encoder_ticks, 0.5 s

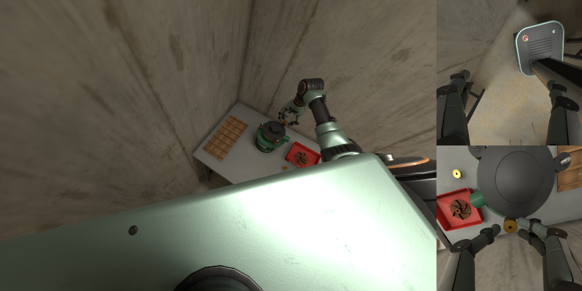R joints 16 36 76 34 -95 -38, 483 -489 202, 0 -1 -100, 86 50 0, 28, tips 0 -23 145, 12 22 146, -12 22 147. L joints -58 10 116 6 -58 80, 70 275 53, 0 0 -100, -27 -96 0, 126, tips 0 75 146, 12 -74 147, -12 -74 147. Torso joints 907. Base. Camera 111 -15 867, 42 -10 -90, -23 -97 0
2233,2456,2913,2434,971,1611,28,0,-23,145,12,22,146,-12,22,147,1392,2163,3362,2120,1393,2954,126,0,75,146,12,-74,147,-12,-74,147,907,0,0,2048

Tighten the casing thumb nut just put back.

2238,2456,2906,2437,974,848,28,0,-22,145,12,21,146,-12,22,146,1392,2163,3362,2120,1393,2954,126,0,75,145,12,-74,147,-12,-74,147,907,0,0,2048
